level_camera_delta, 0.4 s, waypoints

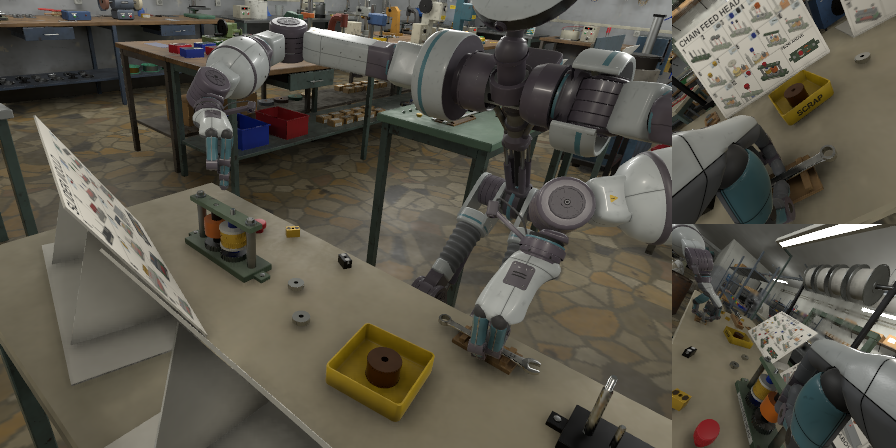R -218 391 900, 10 89 -44, 20 -45 -87, 0, tips 30 55 100, 26 60 154, 8 55 93. L 279 507 556, 2 100 2, 62 -3 79, 0, tips 24 -44 132, 27 -72 134, 9 -54 82. Base. Camera 514, 3 47 88, 100 -7 0

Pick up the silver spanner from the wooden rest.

R501500501500501500500t499500499i500500500m500500501 L500484500500500499500t501493497i502508497m500499497 B500500501
